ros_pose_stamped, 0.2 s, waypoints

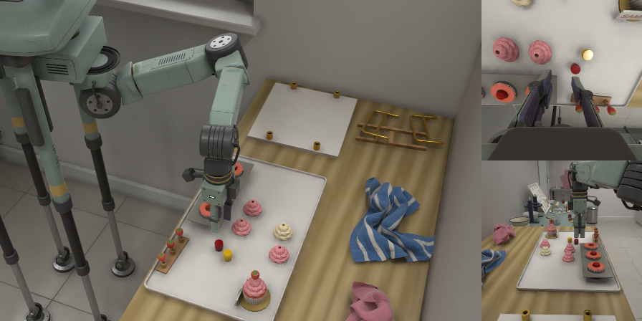R 603 -309 897, -1 1 -100, -19 -98 0, 36. Camera 783 -1217 1940, -10 73 -68, 99 14 0
pose: {position: {x: 0.6030, y: -0.3088, z: 0.8970}, orientation: {x: -0.995, y: 0.098, z: 0.005, w: 0.003}}
gripper: {position: 0.0355}

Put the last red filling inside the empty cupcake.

pose: {position: {x: 0.6076, y: -0.3376, z: 0.8830}, orientation: {x: -0.994, y: 0.105, z: 0.003, w: -0.001}}
